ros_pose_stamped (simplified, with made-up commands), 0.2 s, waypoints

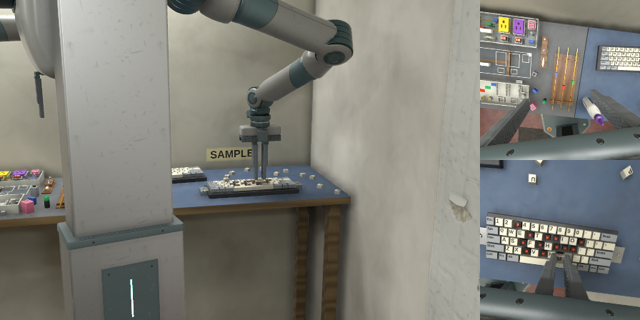R 322 -580 859, 0 0 -100, -26 -96 0, 16. L 568 -18 1073, 0 0 -100, 0 -100 0, 128. Base. Camera -1197 267 1334, 87 -44 -24, -45 -89 0
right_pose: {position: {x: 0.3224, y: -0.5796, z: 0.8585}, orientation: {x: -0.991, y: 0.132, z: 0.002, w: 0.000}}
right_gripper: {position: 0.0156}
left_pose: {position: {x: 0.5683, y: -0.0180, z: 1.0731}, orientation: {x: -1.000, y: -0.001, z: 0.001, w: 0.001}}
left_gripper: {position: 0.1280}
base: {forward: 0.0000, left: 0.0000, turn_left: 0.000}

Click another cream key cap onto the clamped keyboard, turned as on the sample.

right_pose: {position: {x: 0.3231, y: -0.5792, z: 0.8471}, orientation: {x: -0.991, y: 0.133, z: 0.002, w: 0.001}}
right_gripper: {position: 0.0097}
left_pose: {position: {x: 0.5684, y: -0.0182, z: 1.0731}, orientation: {x: -1.000, y: -0.001, z: 0.001, w: 0.000}}
base: {forward: 0.0000, left: -0.0001, turn_left: 0.000}
